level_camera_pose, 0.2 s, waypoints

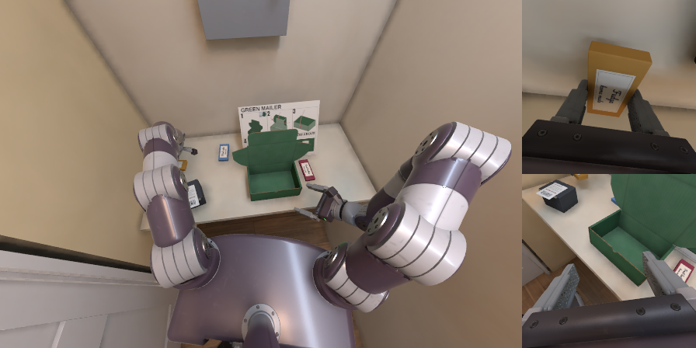R 165 627 293, -66 54 53, 49 -23 84, 94. L -454 762 548, -42 91 1, 1 1 -100, 57. Base. Camera 1692, 0 84 54, 100 0 0
R541657323434554553549477584094 L387691387458591501501501400057 B500500500

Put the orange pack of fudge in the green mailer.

L399685385458590510474499403046
